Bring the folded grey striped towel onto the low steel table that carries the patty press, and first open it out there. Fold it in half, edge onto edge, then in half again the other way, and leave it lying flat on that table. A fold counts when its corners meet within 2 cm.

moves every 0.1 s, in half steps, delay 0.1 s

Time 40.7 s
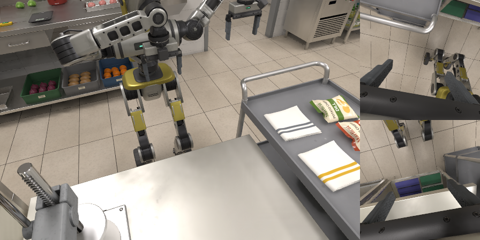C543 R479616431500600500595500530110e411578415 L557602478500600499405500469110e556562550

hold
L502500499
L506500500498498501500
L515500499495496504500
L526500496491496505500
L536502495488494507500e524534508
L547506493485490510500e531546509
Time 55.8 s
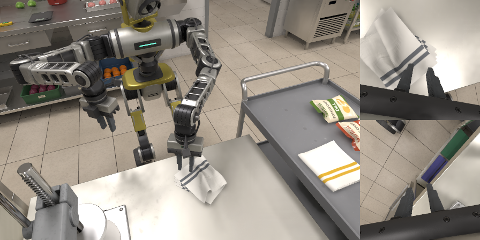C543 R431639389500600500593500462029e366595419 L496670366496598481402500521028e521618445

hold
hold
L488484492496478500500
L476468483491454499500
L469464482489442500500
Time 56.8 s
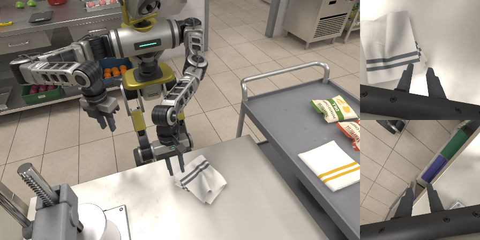C543 R431639389500600500593500462029e366595419 L489668361513596473404505473028e509615443

L500526500
L500508500
L500500500499500498500
hold
hold
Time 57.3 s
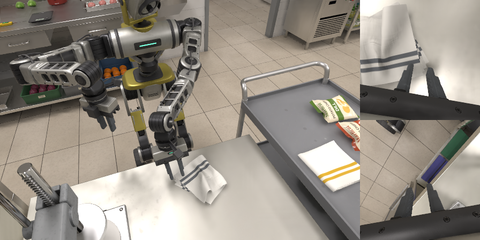C543 R431639389500600500593500463029e366595419 L489672361516595474404509472028e502617443

L515498499500502504500
L529498497497504510500
L533500498498506511500e565504501
L526500496497506510500
L514498497
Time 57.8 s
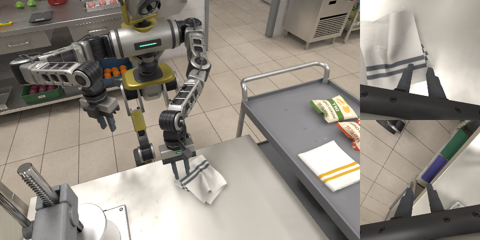C543 R431639389500600500593500462029e366596419 L493672360511596473403504475028e512618443

L504498500
hold
hold
L502502499
L500506500
L500510500
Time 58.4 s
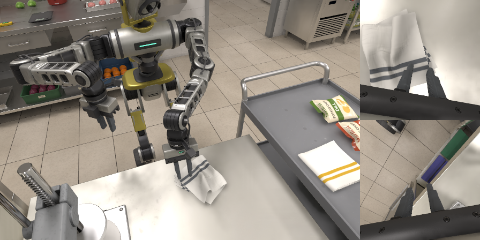C543 R431639389500600500593500463029e366596419 L495672360509596472403502476028e515618444

L500512500
L500512500
L500512500
L500510500
L500500500
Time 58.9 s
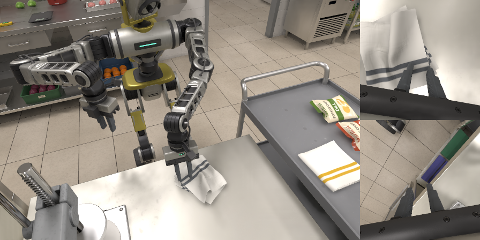C543 R431639389500600500593500463029e366596419 L495674360509596472403502476028e514619444

hold
hold
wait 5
L500502500500500500490
L500502500500500500490
L500502500500500500490
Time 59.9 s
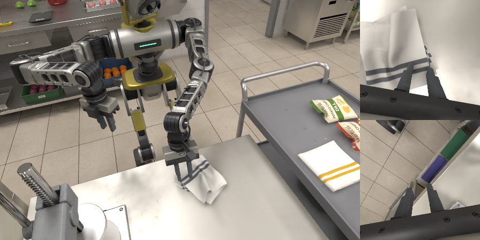C543 R431639389500600500593500462029e366596419 L495674360509596472403502476028e515619444

L500502500500500500491
L500502500500500500493
hold
L502502499500500500495
hold
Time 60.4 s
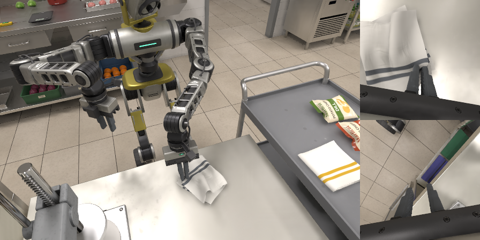C543 R431639389500600500593500462029e366596419 L495674360508595471403501476006e515619444

hold
hold
L502496499
L506474504
L512454508
L509462507
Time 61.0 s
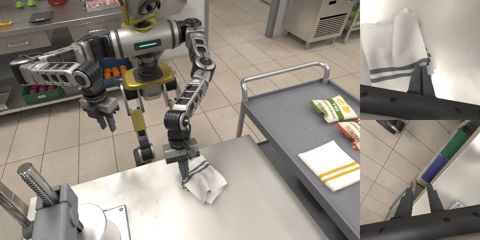C543 R431639389500600500593500463029e366596419 L496672360508595471403501476002e516618444

hold
hold
hold
L512476508503518501500
L525452516505538502500
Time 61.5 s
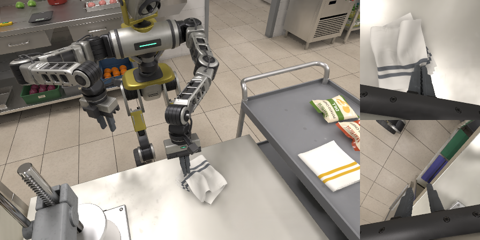C543 R431639389500600500593500463029e366596419 L497667361508595472403501476002e519617444

L539438524507552502500
L543438528509560501500
L542454527510560498500
L537476524509560496500
L535488523507564495500
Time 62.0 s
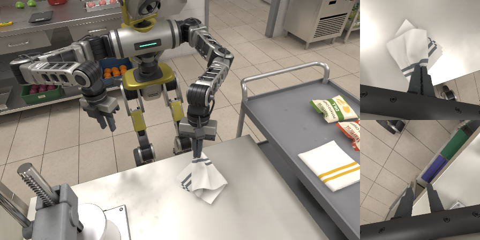C543 R431639389500600500593500462029e366596419 L507653368495597478404501528002e533612447

R504502499 L537492524506566493500e524490508
R521506494 L540496525508568493500e521486509
R546514485500498500500 L540502525508568493500
R575522473500496500500 L540506525508568493500
R597528467500494500500 L540510525508566493500
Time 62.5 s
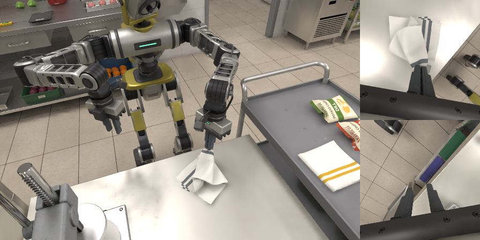C543 R438641387500600500593500463029e370596417 L518652375490599490439502579002e539609450

R608532463500494500500 L537518524506562493500
R610534462498496501500 L539526524506554493500
R602534465498496501500 L540538525503544492500
R592534467497494499500 L540548525502534493500
R580536469 L537556524502530493500
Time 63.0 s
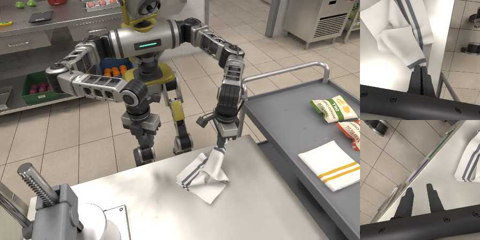C543 R466650377499600500595501468029e399599409 L528659382495600499485501599002e544612452

R568538470500498500500 L534560521502528493500
R561540470500498500500 L528554517500524494500
R558542471 L523544515500518496500
R548538475497498499500 L512524508499510498500
R537532479
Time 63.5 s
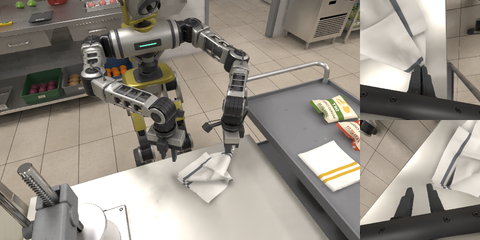C543 R484661370499600501595501470029e424605412 L536673387500600500507500600002e551619457

R519518488
hold
hold
hold
R506502498501536497500
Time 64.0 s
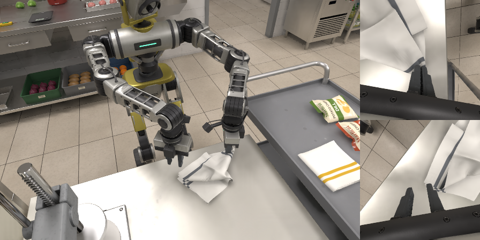C543 R488664368500600500596500471029e433608415 L536673387500600500507500600002e551620458

R511504496502570493500
R514506497502584493500
R511506496500584494500
R514508497500584494500
R511508496502586493500
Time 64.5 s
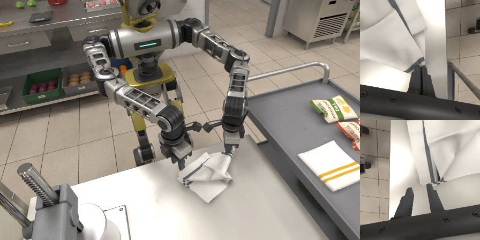C543 R490665367504600499564497423029e434608415 L536673387500600500507500600002e551620458

R511506496502586493500
R511506496502584493500
R514506497502584493500
R512506498502584493500
R512506498502584493500
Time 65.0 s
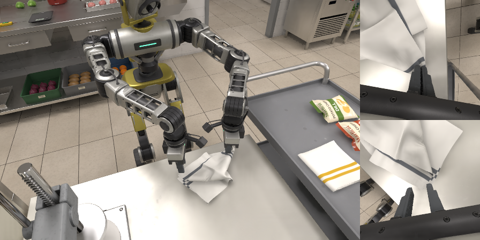C543 R494667366509599495481497402029e433609415 L536673387500600500507500600002e551620458

R507510497502584493500
R507518497502578495500
R506524498501566497500
R504516499500540500500
R500506500500514500500
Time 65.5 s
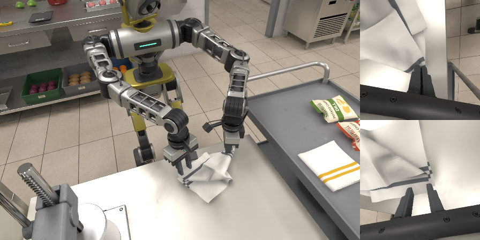C543 R496671366508599490423500436029e435611416 L536673387500600500507500600002e551620458

hold
hold
hold
R501504502
R504506505
R505508507
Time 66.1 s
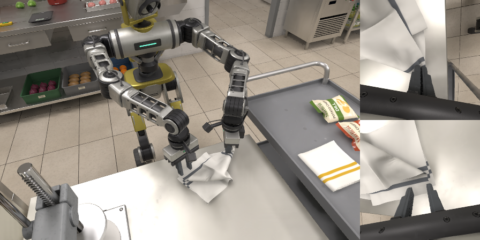C543 R496672366508599490421500438029e435612416 L536673387500600500507500600002e551620458

R505508509502500499500
R502510506
R501510504
R500510500
R500510500
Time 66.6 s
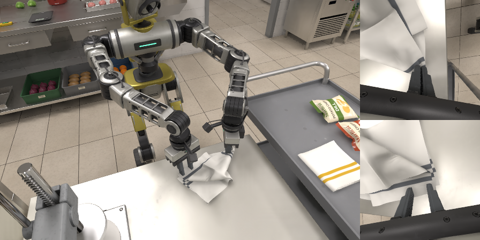C543 R497674367508599490421500438029e435613416 L536673387500600500507500600002e551620458

R500512500
R500512500
R500500500
hold
hold
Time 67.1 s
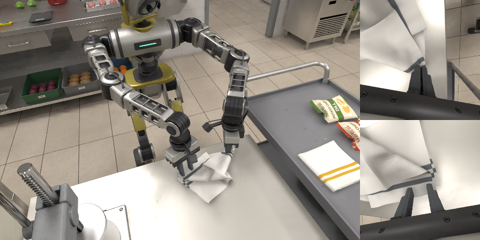C543 R497675367508599490421500438029e436613417 L536673387500600500507500600002e551620458

hold
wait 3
R500502500500500500490
R500502500500500500490
R500502500500500500490
R500502500500500500491
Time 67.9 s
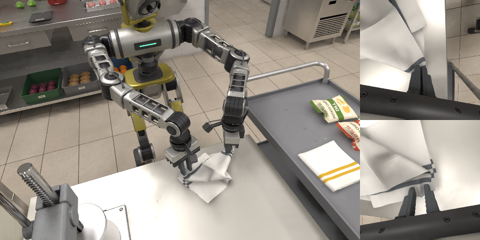C543 R497675367508599490421500438018e436613417 L536673387500600500507500600002e551620458

R500502500500500500492
R499502498500500500495
hold
hold
hold
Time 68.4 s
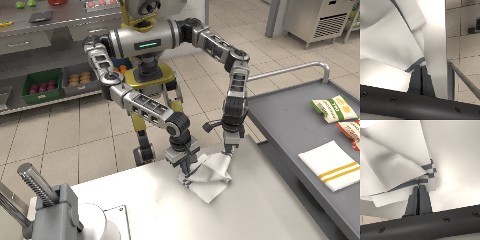C543 R497675367508599490421501438003e436613417 L536673387500600500507500600002e551620458

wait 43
R500496500
R503474492
R506452487
R505462492
hold
hold
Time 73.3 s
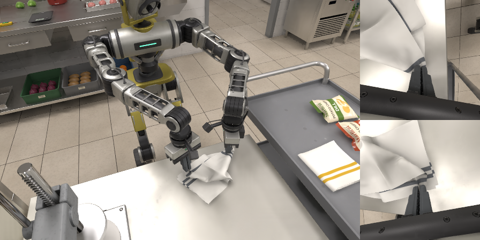C543 R497668366508599490421501438003e438610418 L536673387500600500507500600002e551620458

R500500500
hold
hold
R490480497497482503500 L499476498497498499500
R481458495494462507500 L500450494495496498500
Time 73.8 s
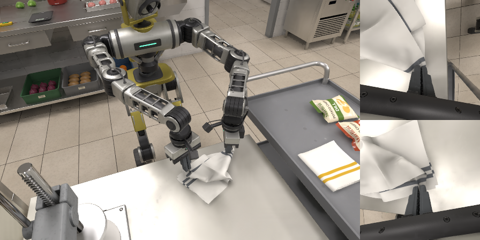C543 R497668366508599490422500437003e438610418 L536672387500600500507500600002e551620458

R472444494492448507500 L501428491493496498500
R470440494491442510500 L501420491493494498500
R469432493491440510500 L498416490493494498500
R467424493491442510500 L498414488492494497500
R469420491491444510500 L497412486492494497500
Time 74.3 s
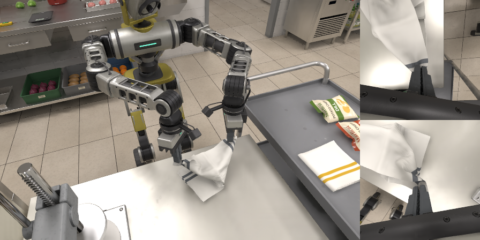C543 R491654364506599486459490410003e429602414 L536654385501600494503506600002e552612457

R470416490491446510500 L494412485490496497500
R474414488488456507500 L494414483486496497500e493452498
R475412486486468503500 L494414483485496495500
R479412484486476503500 L491412482485496495500
R481414484486480503500 L490414480483496496500
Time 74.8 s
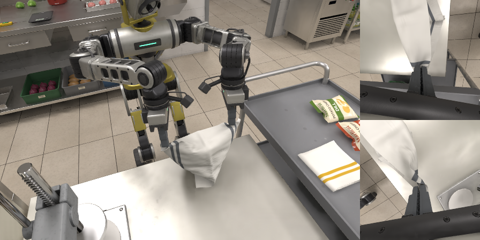C543 R482628360507597477504476403003e420589413 L534628380506598482498518598002e549599456

R482414486488480502500 L491414482483496496500
R480412486488480502500 L491414482486496497500
R480412486488482502500 L491416482486496497500
R482418486488482502500 L491422482486498497500
R488438490492486501500 L492438486489498498500
